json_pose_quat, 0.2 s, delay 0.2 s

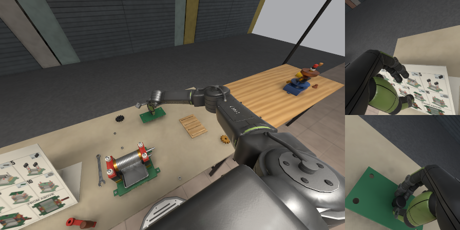R 653 -175 852, 1 -1 -100, 100 0 1, 16, tips 14 30 124, 24 61 126, 6 62 125, -10 40 60, -21 40 54. L 413 334 1158, 0 0 -100, -82 -57 0, 30, tips 15 -24 125, 24 -70 126, 6 -69 125, -10 -40 66, -21 -39 60. Base. Head -28 47. Camera 95 -36 1423, 60 -32 -73, -47 -88 0
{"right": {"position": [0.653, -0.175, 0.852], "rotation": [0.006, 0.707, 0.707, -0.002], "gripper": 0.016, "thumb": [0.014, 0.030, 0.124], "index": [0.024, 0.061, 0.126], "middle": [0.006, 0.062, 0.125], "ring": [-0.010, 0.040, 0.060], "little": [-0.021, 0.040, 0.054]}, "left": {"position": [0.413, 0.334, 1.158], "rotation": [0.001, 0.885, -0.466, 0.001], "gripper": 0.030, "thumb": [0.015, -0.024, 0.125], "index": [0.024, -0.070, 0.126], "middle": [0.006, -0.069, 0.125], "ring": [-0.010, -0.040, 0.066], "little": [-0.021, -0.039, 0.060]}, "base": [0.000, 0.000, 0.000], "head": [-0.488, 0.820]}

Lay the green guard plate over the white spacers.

{"right": {"position": [0.653, -0.175, 0.863], "rotation": [0.005, 0.707, 0.707, -0.002], "gripper": 0.001, "thumb": [0.016, 0.047, 0.119], "index": [0.022, 0.051, 0.123], "middle": [0.006, 0.055, 0.122], "ring": [-0.010, 0.042, 0.056], "little": [-0.021, 0.041, 0.051]}, "left": {"position": [0.412, 0.334, 1.158], "middle": [0.006, -0.070, 0.125], "little": [-0.021, -0.039, 0.059]}}
